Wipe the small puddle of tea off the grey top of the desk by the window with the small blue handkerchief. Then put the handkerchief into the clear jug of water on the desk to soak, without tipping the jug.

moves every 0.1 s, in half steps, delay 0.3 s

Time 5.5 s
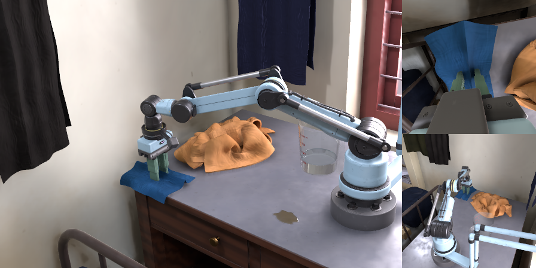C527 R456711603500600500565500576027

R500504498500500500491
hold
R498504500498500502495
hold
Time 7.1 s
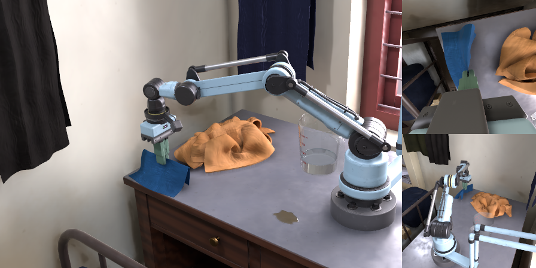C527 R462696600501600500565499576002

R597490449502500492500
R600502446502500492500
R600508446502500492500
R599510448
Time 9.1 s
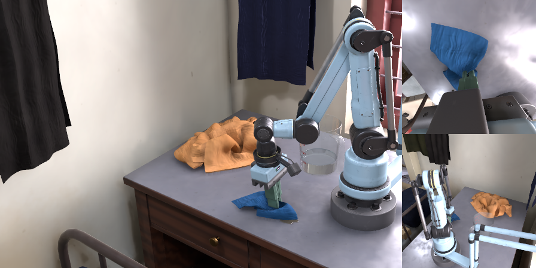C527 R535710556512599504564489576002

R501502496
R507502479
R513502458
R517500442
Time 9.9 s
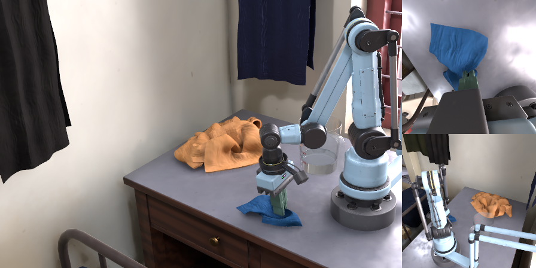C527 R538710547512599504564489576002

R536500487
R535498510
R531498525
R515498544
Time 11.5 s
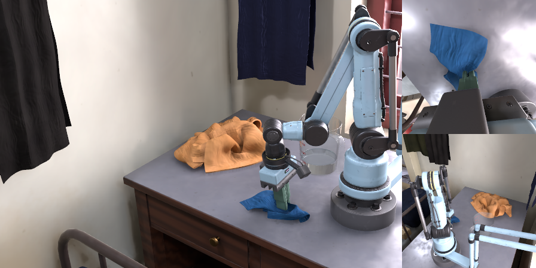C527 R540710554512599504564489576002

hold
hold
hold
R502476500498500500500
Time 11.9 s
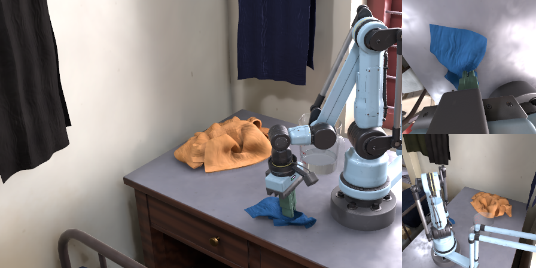C527 R543710546512599504564489576002

R502450502498500502500
R501430504499502504500
R499422506499500504500
R500414508499500504500
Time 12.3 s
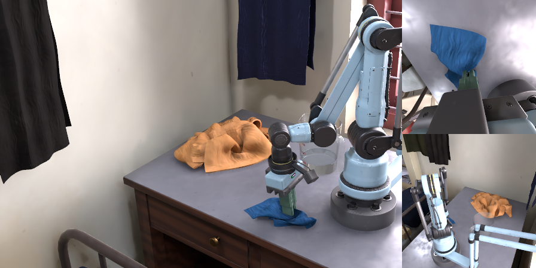C527 R543707546512599503564490576002

R500406508499500506500
R500398508499500506500
R500390508499500506500
R500384510499500506500
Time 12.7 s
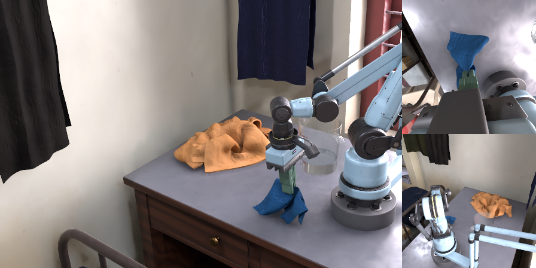C527 R543691548509600502564492576002

R503384515498500508500
R507388524498500508500
R516398540499500506500
R528410559499500506500
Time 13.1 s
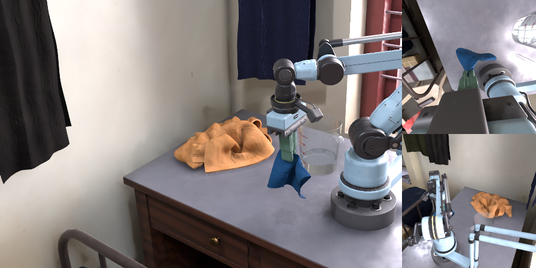C527 R543669550505600501564496576002

R540434580
R549460593
R554484602
R555498604
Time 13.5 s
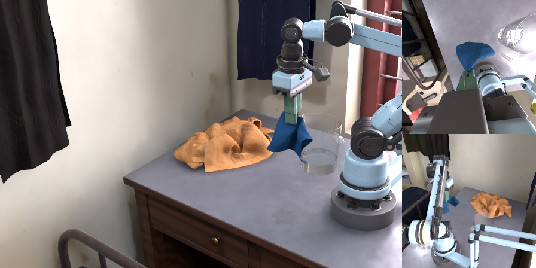C527 R547649559500600500564500576002

R557504605
R557506605
R557506605
R556506602
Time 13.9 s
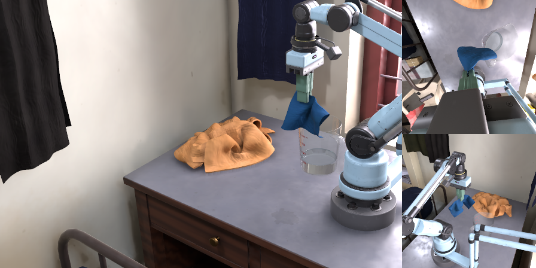C527 R557646579499600499565501576002

R547506586
R533504563
R519504535
R507502516
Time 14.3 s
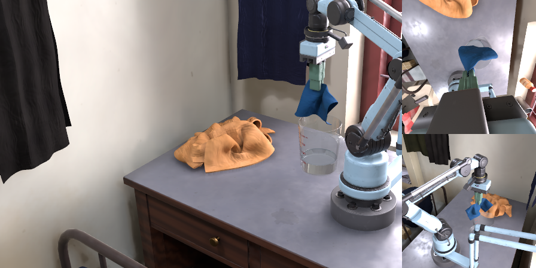C527 R568647599499600499565501576002

hold
R500500500
hold
hold
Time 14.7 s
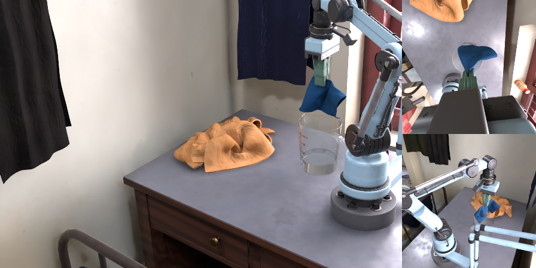C527 R572648606500600500564500576002

R498522500
R498548498
R498568498
R500576498
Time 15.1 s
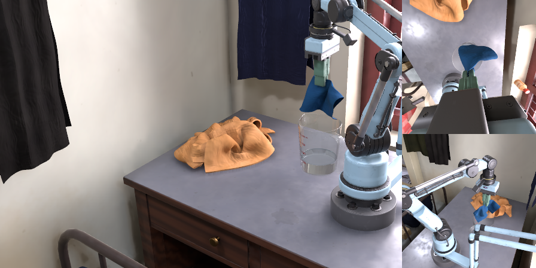C527 R572648606500600500564500576002

R500576498
R498574498
R498570498
R500566498
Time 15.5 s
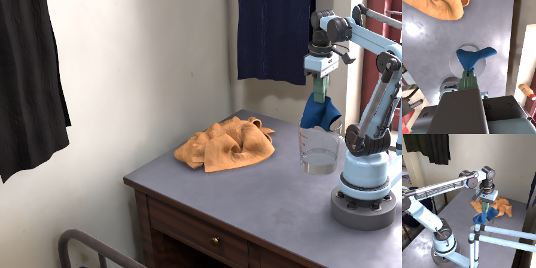C527 R571662605500600500565500576002

R500564500
R500564500
R500564500
R500562500
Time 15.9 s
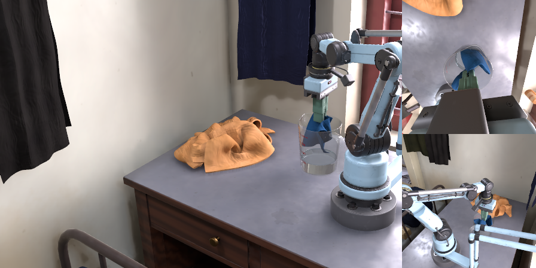C527 R571676605500600500565500576002

R500556500
R500544500
R500526500
R500510500
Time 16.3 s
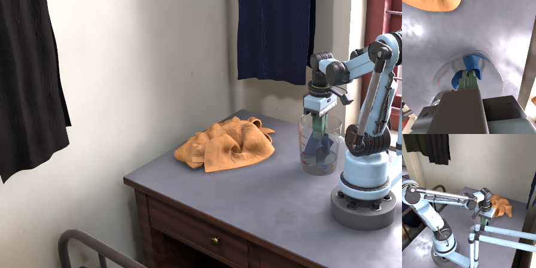C527 R571689605500600500565500576002

hold
hold
R500500500500500500534
hold
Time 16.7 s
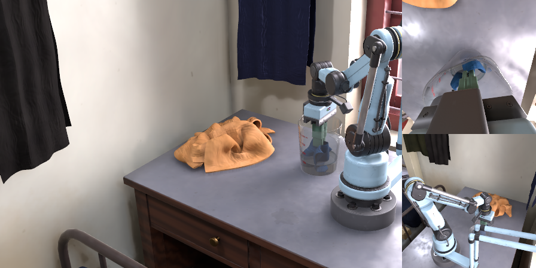C527 R571694605500600500565500576002

hold
hold
hold
hold
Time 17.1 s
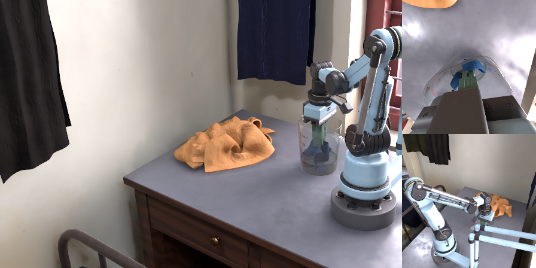C527 R571694605500600500565500576005

R500496500
R500476500
R500450500
R500422500
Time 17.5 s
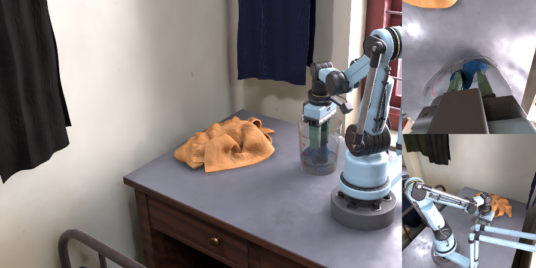C527 R571694605500600500565500576036

R500404500500500500530
R500394500
R500392500
R500394500
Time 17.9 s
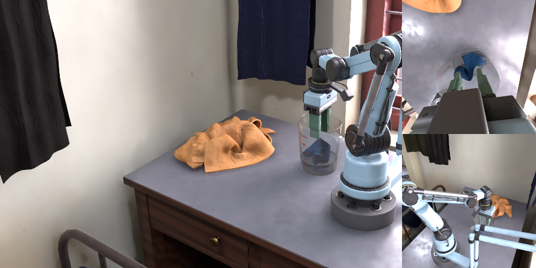C527 R571682605500600500565500576036

R500398500
R500416500
R500440500
R500468500
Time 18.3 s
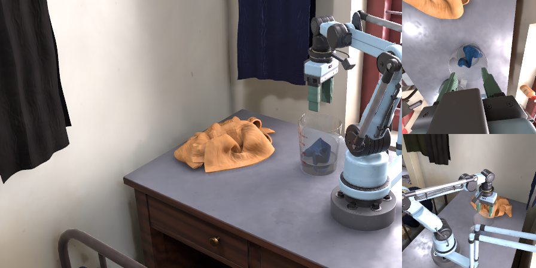C527 R571661605500600500565500576064

hold
hold
hold
hold
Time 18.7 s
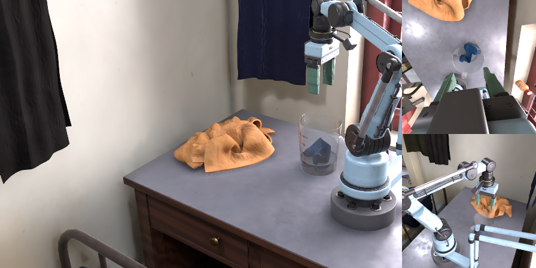C527 R571650605500600500565500576066

hold
hold
hold
hold
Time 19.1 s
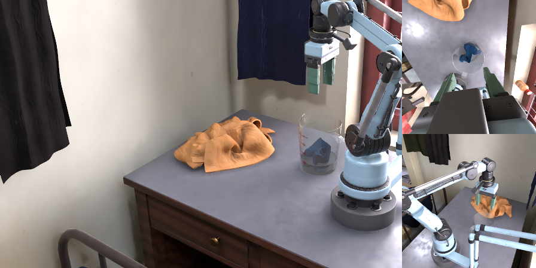C527 R571650605500600500565500576066

hold
hold
hold
hold
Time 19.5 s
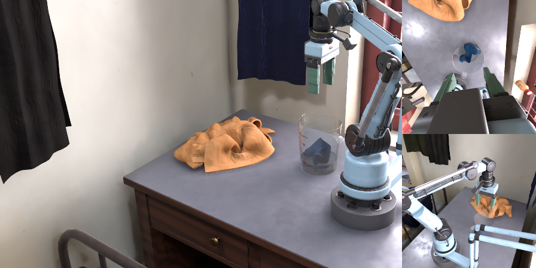C527 R571650605500600500565500576066

hold
hold
hold
hold
